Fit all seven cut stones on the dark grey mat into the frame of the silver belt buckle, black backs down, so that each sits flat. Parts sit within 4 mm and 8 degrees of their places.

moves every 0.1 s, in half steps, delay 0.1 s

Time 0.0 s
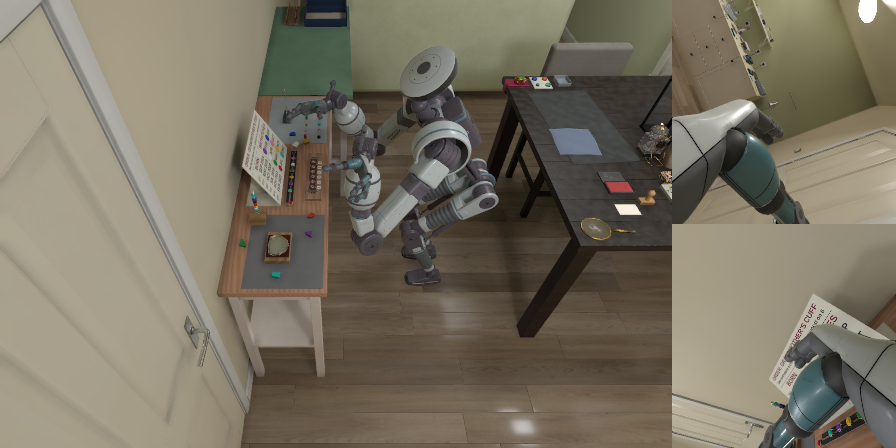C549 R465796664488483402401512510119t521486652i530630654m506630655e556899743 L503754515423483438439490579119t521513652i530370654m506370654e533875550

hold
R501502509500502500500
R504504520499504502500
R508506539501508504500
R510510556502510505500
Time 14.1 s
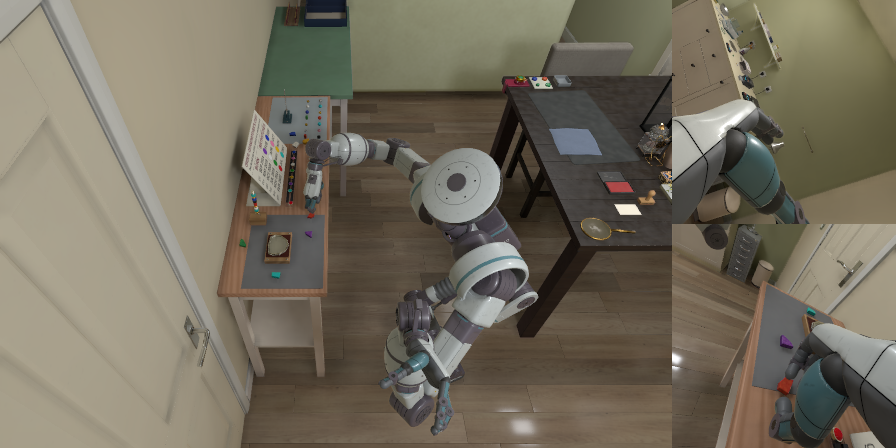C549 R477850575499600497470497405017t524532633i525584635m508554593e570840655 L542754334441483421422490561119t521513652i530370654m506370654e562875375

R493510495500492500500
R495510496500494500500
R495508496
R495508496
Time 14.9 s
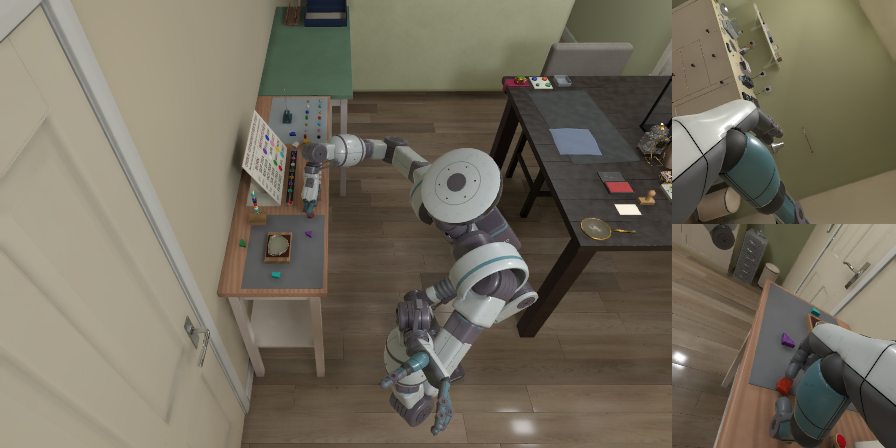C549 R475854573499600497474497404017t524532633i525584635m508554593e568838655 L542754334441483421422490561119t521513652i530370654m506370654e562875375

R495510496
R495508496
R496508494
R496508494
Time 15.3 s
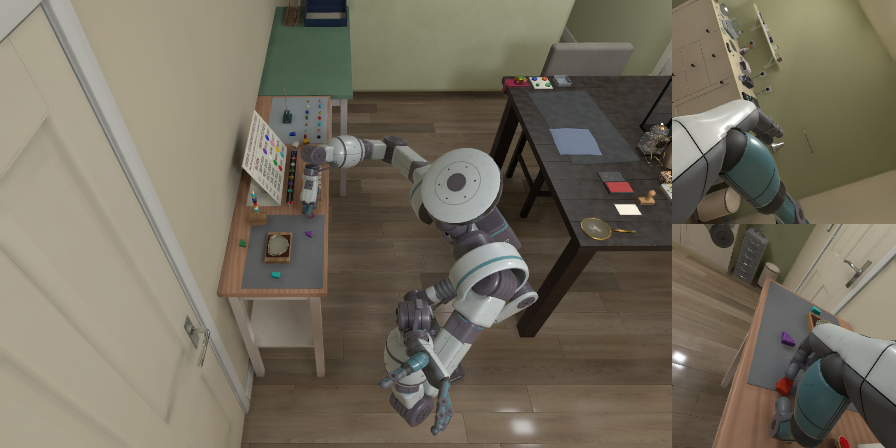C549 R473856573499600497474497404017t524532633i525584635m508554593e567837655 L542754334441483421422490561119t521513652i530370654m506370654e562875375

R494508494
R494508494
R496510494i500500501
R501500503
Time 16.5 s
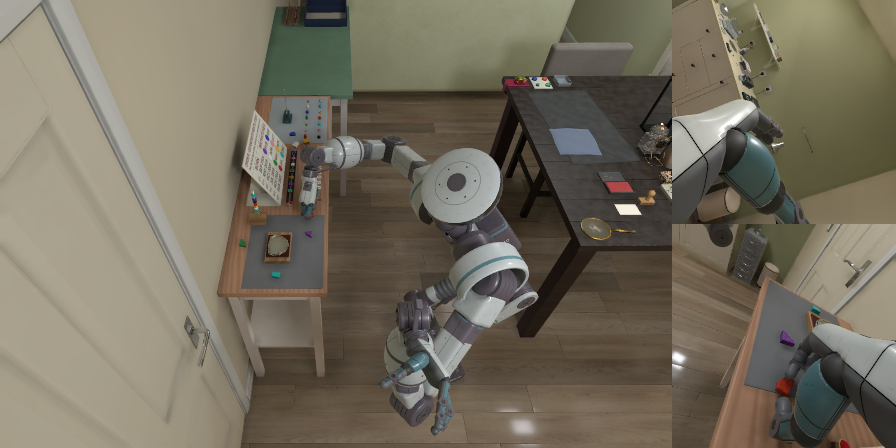C549 R473856572499600497474496404016t524532633i526584635m508554593e567837655 L542754334441483421422490561119t521513652i530370654m506370654e562875375

R496500482
R496508486
R498512493t500502500i500498500
Rt500505500i501495500
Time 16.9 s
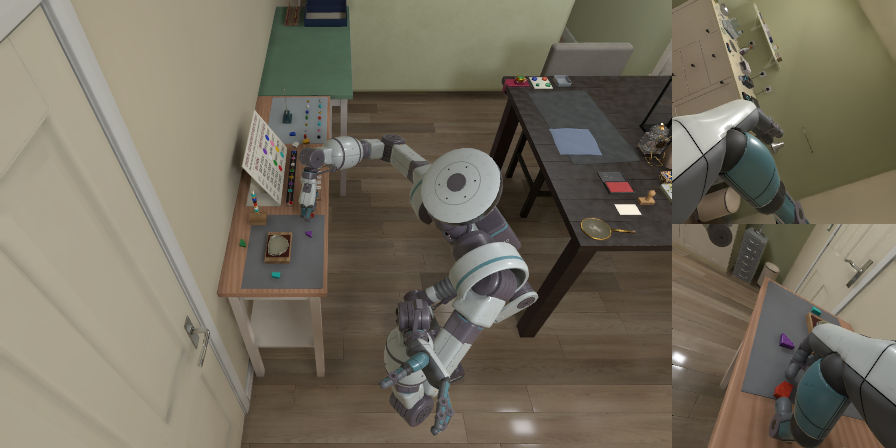C549 R472857569499600497474497404017t524532633i525585635m508554593e565836655 L542754334441483421422490561119t521513652i530370654m506370654e562875375

Ri501495500
R500500500i501495500
Ri500495500
Rt500498499i500498499
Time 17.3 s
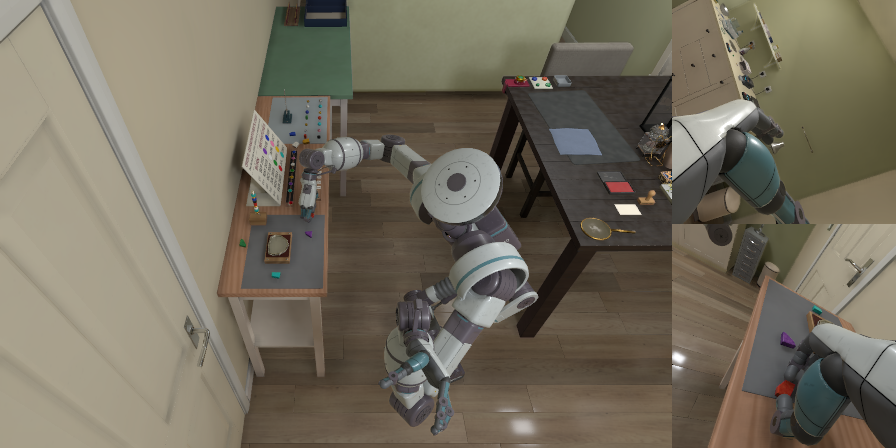C549 R472858569499600497474497404010t524536634i526580636m508554593e565836655 L542754334441483421422490561119t521513652i530370654m506370654e562875375

Rt501502498i501496497m500500497
Rt501506497i501494496m500499496
Rt501507497m500500496
Rt500509497i501492497m500500496
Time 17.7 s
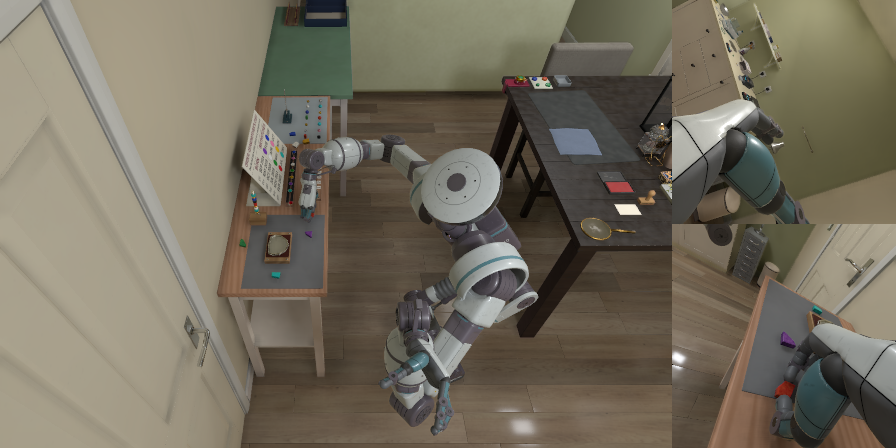C549 R472858569499600497474497404011t524535633i526579635m509553589e565836655 L542754334441483421422490561119t521513652i530370654m506370654e562875375

Rm500500496
Rm500500496
Rm500500496
hold
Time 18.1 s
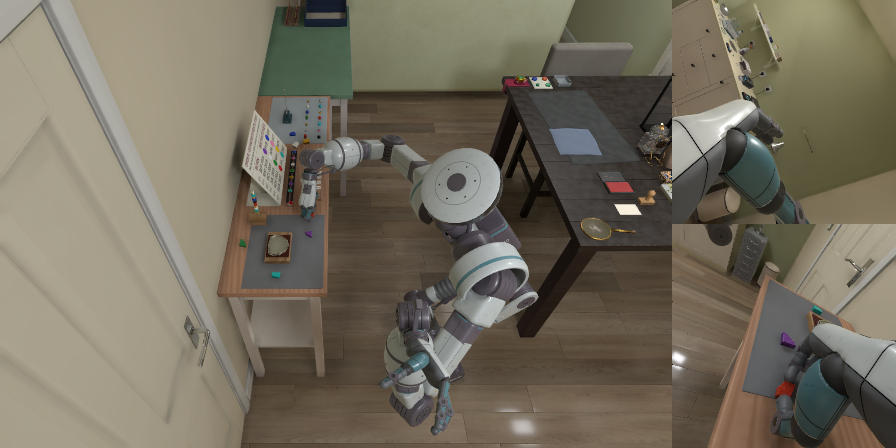C549 R472858569499600497474497404010t524535633i526579635m509554584e565836655 L542754334441483421422490561119t521513652i530370654m506370654e562875375

Rm500500496e503476510
Re505452517
R499500502e506442519
Rt501508497m500502498e504448514
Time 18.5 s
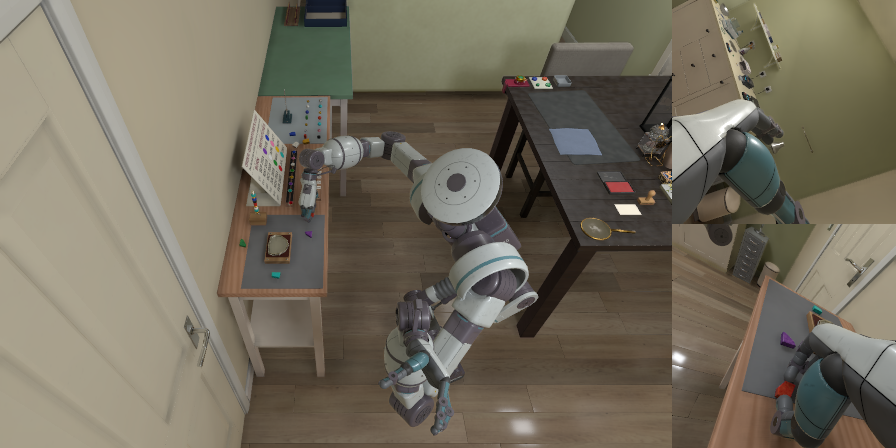C549 R472858569499600497474497403010t524535633i526579635m509554580e566828658 L542754334441483421422490561119t521513652i530370654m506370654e562875375

Re504454512
hold
hold
hold
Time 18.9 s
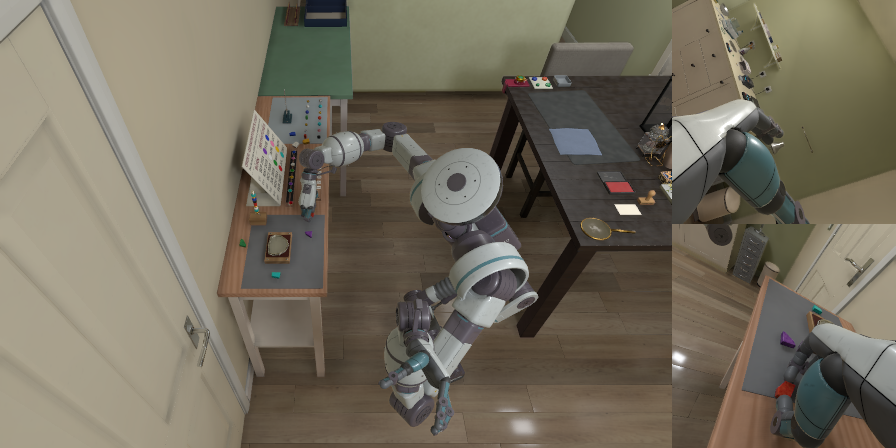C549 R472858569499600497474497404011t524535633i526578635m509556578e567822659 L542754334441483421422490561119t521513652i530370654m506370654e562875375

R499488497
R498472495
R490454486500508500500
R483444475499520502500
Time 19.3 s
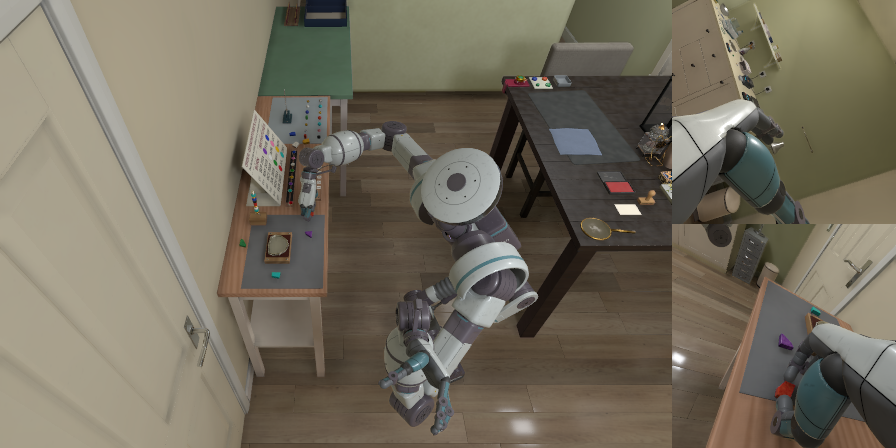C549 R472854568499600497473497404011t524535633i526578635m509556578e565818659 L542754334441483421422490561119t521513652i530370654m506370654e562875375

R472442458499534504500
R465448448500542506500
R460456439499550508500
R457466436498554512500e470368488
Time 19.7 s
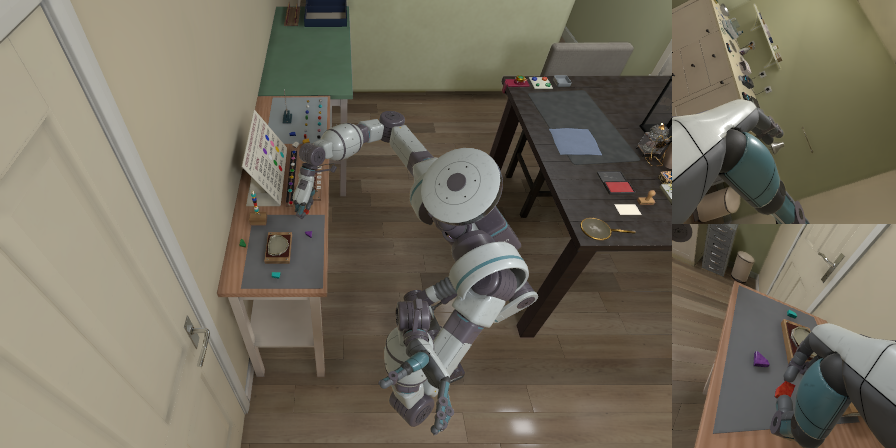C549 R465843559496600498450496413011t524535633i526578635m509556578e560797660 L542754334441483421422490561119t521513652i530370654m506370654e562875375

R459478437495552515500e471374479
R462488440495548515500e462392470
R463492443494546511500e449398457
R462498440492548504500
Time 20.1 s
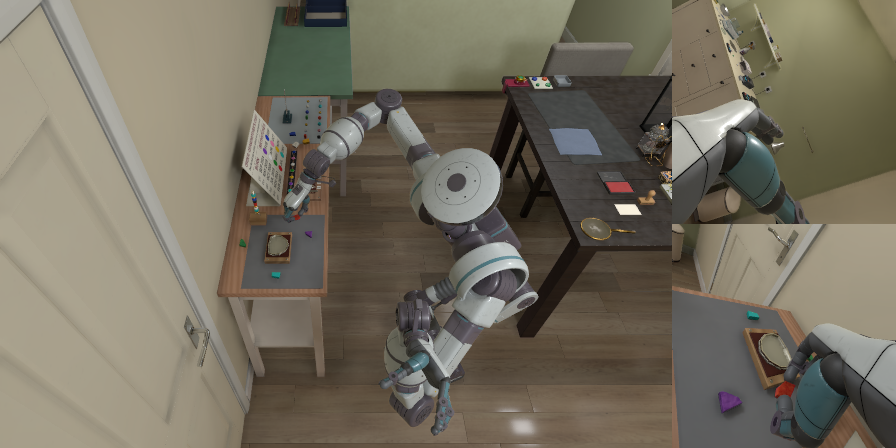C549 R457839547488599499423490437011t524535633i526578635m509556578e551770653 L542754334441483421422490561119t521513652i530370654m506370654e562874375

R457500436492550497500
R450504432494552492500
R447508428497550490500e397424394
R448514429499546491500e402446394
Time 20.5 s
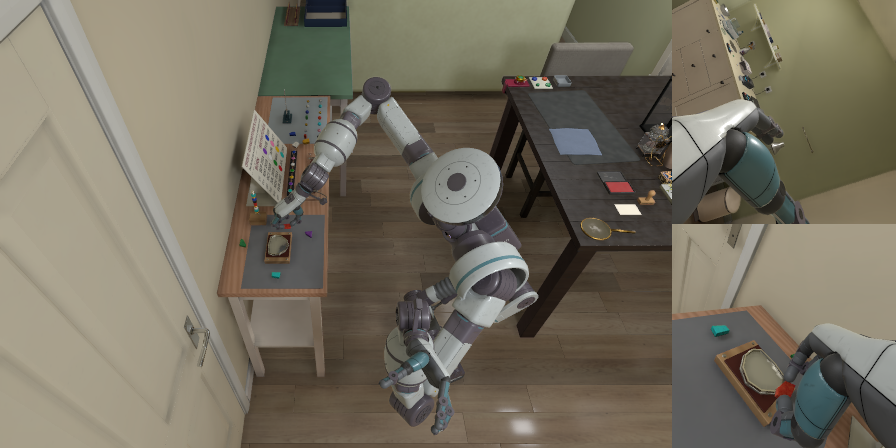C549 R448839534492600499405492469011t524535633i526578635m509556578e532750634 L542754334441483421422490561119t521513652i530370654m506370654e562874375

R455518435498540493500t502509496i501492497
R460522444499530496500
R471524456500518500500
R482524473
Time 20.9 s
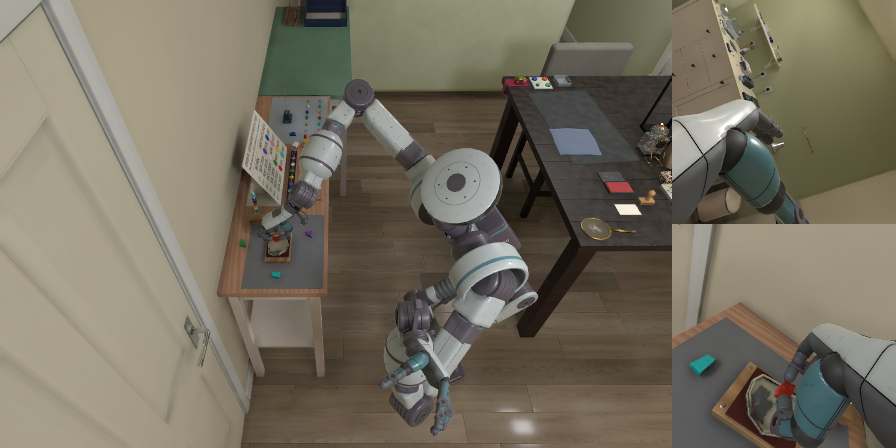C549 R439843521497600500400497494011t525535633i526579635m509556578e517744615 L542754334441483421422490561119t521513652i530370654m506370654e562874375

R491520488
R496510499500500500500
hold
hold
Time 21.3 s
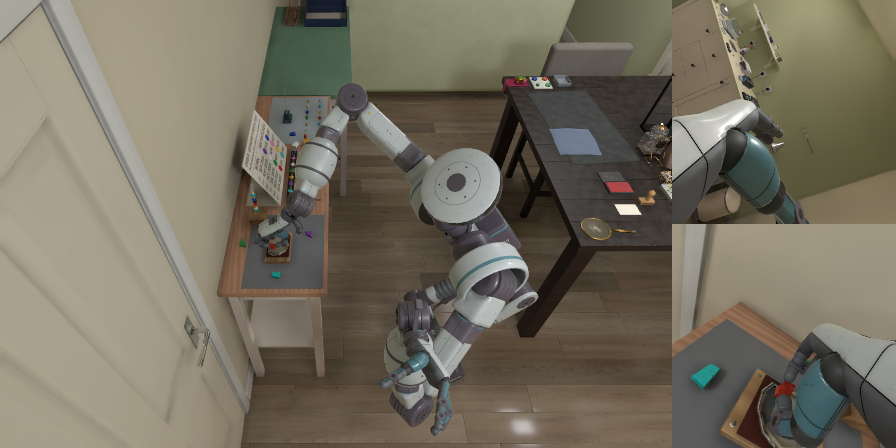C549 R437847518497600500400497496011t525535633i526579635m509556578e515744613 L542754334441483421422490561119t521513652i530370654m506370654e562875375

hold
R500502500
R502504501500498500500
R506508500500496500500
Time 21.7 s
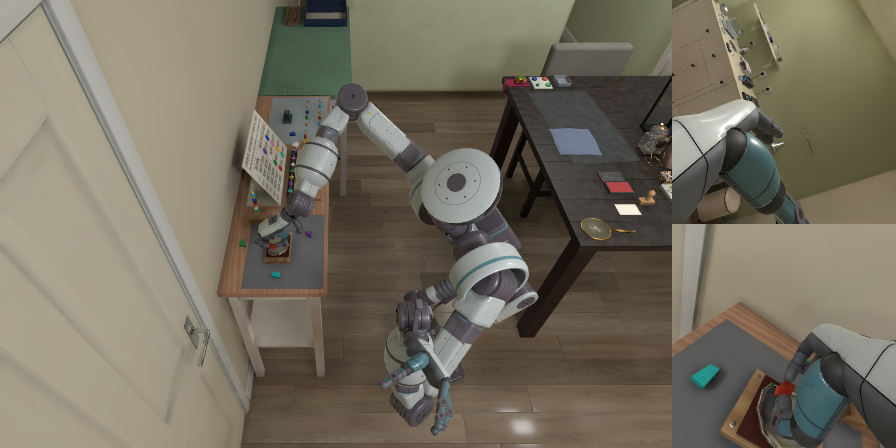C549 R437847518497600500400497496011t525535633i526579635m509556578e515744613 L542754334441483421422490561119t521513652i530370654m506370654e562875375

R506508500499496502500
R506510500500496500500
R506510500500496500500
R506510502500496500500
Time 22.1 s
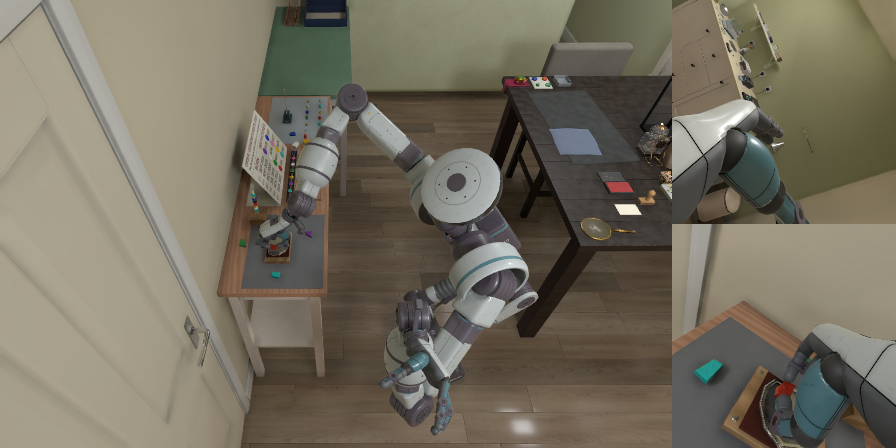C549 R438849518496600500400496493011t525535633i526579635m509556578e515746614 L542754334441483421422490561119t521513652i530370654m506370654e562875375

R502508501
R500508500
R500508500
R498508499
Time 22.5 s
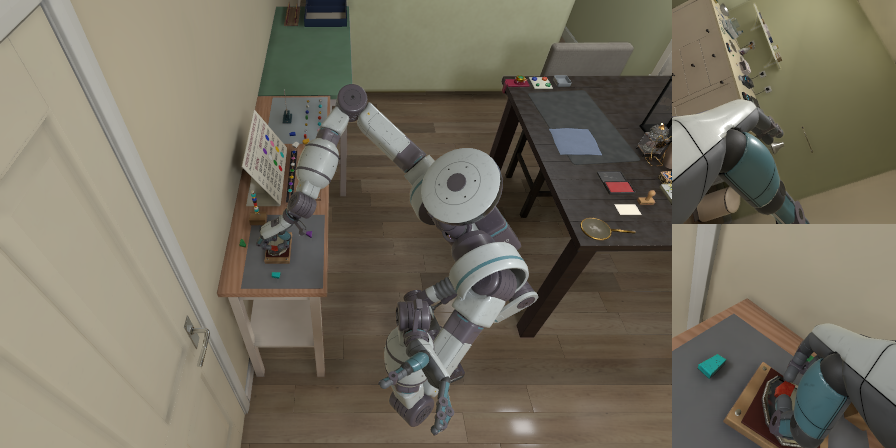C549 R439850518496600500400496491011t525535633i526579635m509556578e514746614 L542754334441483421422490561119t521513652i530370654m506370654e562875375

R496504494
R494502492
R495502490
R494500492
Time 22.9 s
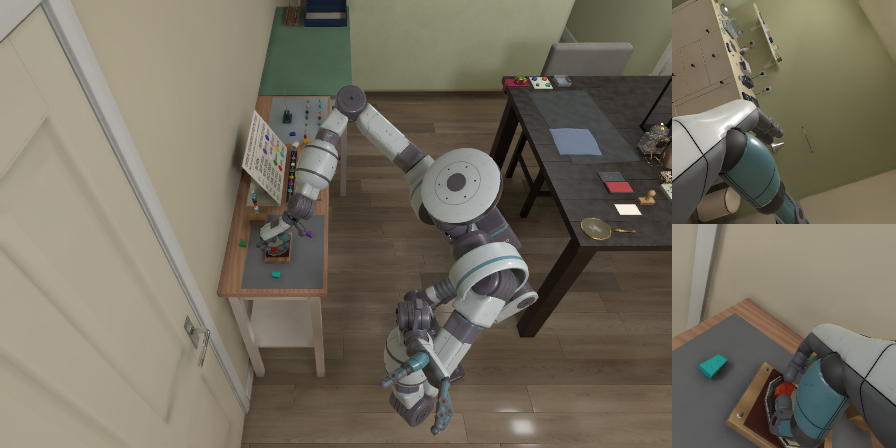C549 R438851517496600500400496491011t525535633i526579635m509556578e513747613 L542754334441483421422490561119t521513652i530370654m506370654e562875375

hold
hold
hold
Rt500505498i501496498
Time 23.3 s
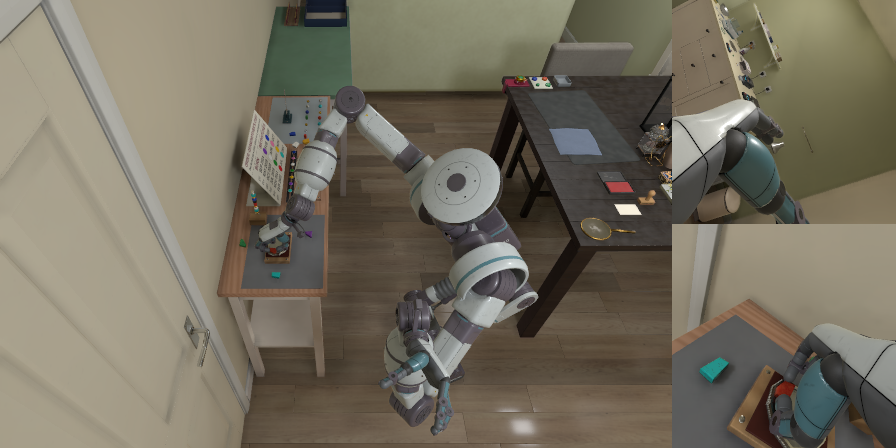C549 R437851516496600500400496491011t525535633i526579635m509556578e513746612 L542754334441483421422490561119t521513652i530370654m506370654e562875375

Rt500501500i500499500
Rt500499500i500501500
hold
Rt500498500i500502500
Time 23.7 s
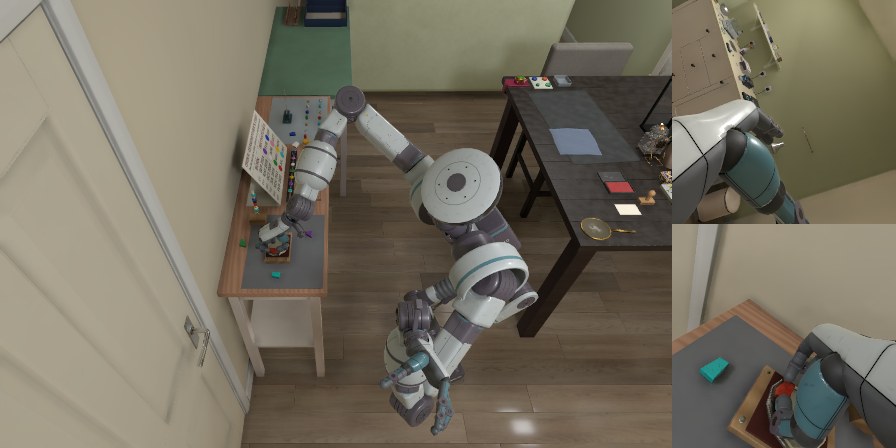C549 R437851516496600500400496491012t525535633i526579635m509556578e513746612 L542754334441483421422490561119t521513652i530370654m506370654e562875375

Ri500503500m500499506
Rt500499500m500500507
Rm500500507
Rt500501500m500500507
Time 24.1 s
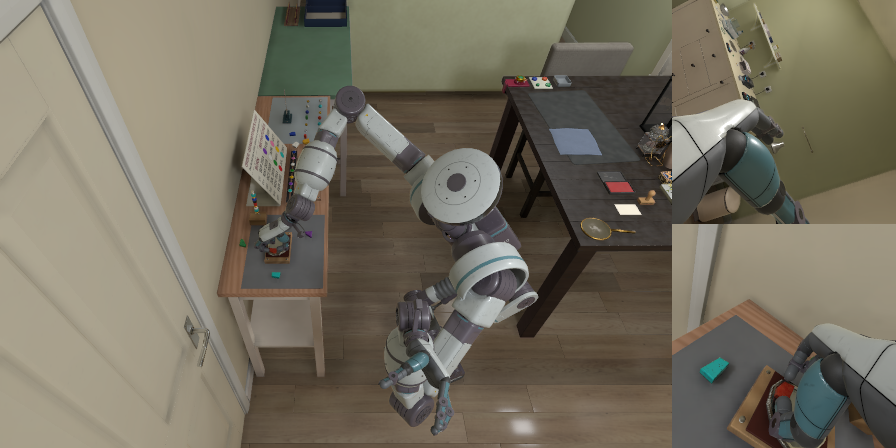C549 R437851516496600500400496491015t525533633i526582636m509555584e513746612 L542754334441483421422490561119t521513652i530370654m506370654e562875375

R500496500m500499506
R501490503m500499505
R501480504
R501470515m500500502
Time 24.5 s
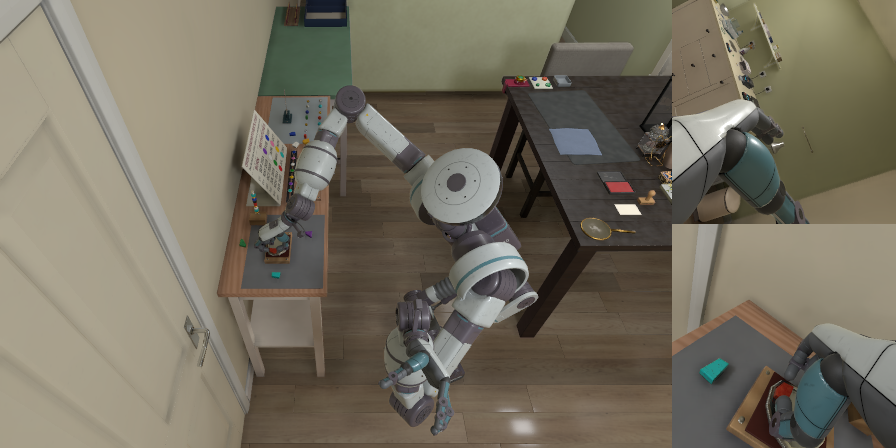C549 R437850516496600500400496491014t524534633i526582636m509554592e514745613 L542754334441483421422490561119t521513652i530370654m506370654e562875375

R501460532
R504454556499500502500t499497500i499503500
R507456583500500506500t500496500i499504500
R509464603500500513500
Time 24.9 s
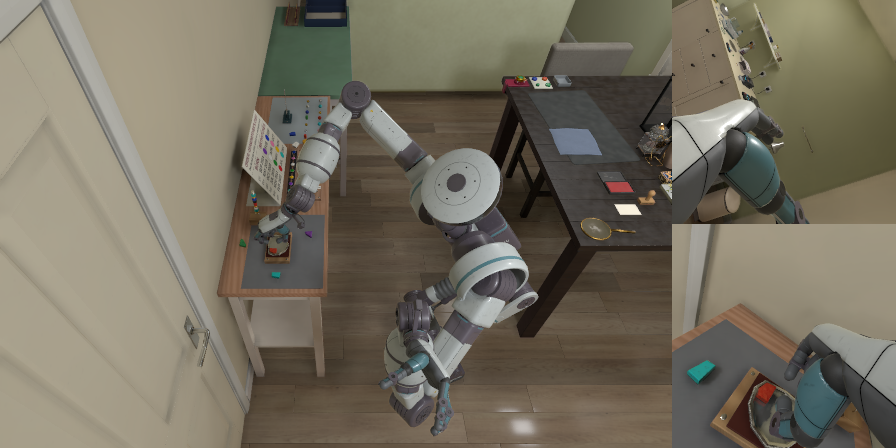C549 R438841525495600500401495491016t524533633i526584636m509554593e523746623 L542754334440483421422490561119t521513652i530370654m506370654e562875375

R510476618500498519500
R512488618501498522500
R511496608503500522500
R509500594505500523500
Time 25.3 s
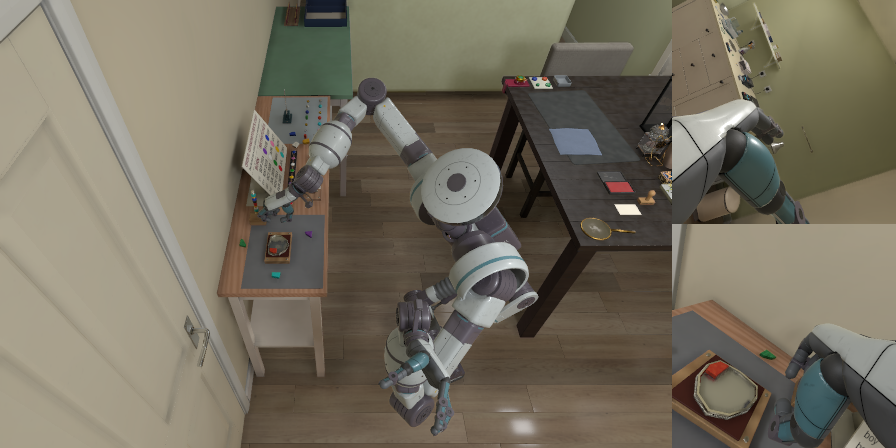C549 R439836549481598499402481490019t524531633i525586636m509554593e543763646 L542754334440483422422490562119t521513652i530370654m506370654e562875375

R508504586507500522500
R509504577507500517500
R508504575507500515500
R507504570507500515500e565666531
